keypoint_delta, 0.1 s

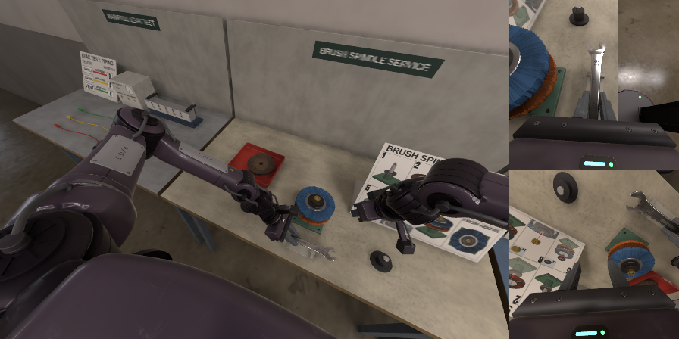R 326 514 269, 10 92 39, -98 16 -12, 50. L 138 659 240, 61 75 -28, -42 0 -91, 19. Base. Camera 712, 0 77 64, 100 0 0

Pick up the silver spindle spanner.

R525501469497486529501495515 L498459487518499532499499500 B500500500
